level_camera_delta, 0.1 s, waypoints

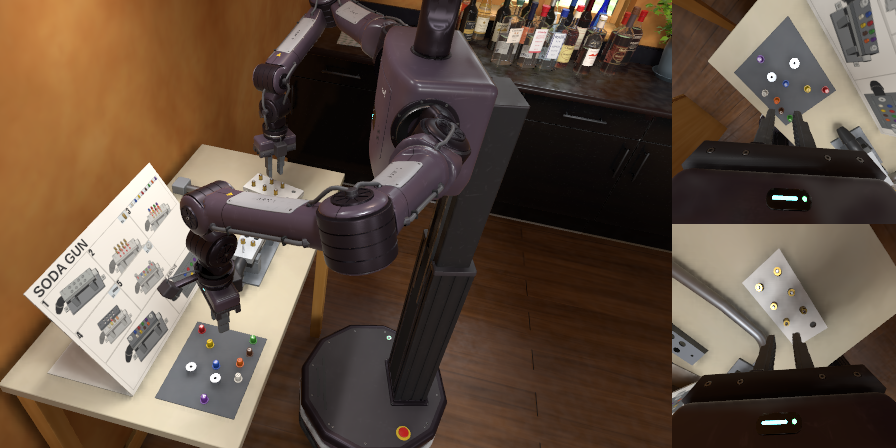R -106 847 1188, 0 100 0, 85 0 53, 24. L -159 795 603, 0 100 0, -53 0 85, 25. Base. Camera 1812, 6 66 75, 100 -9 0

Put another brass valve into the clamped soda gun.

R501546508500500500500 L499500499500501499500 B500500500
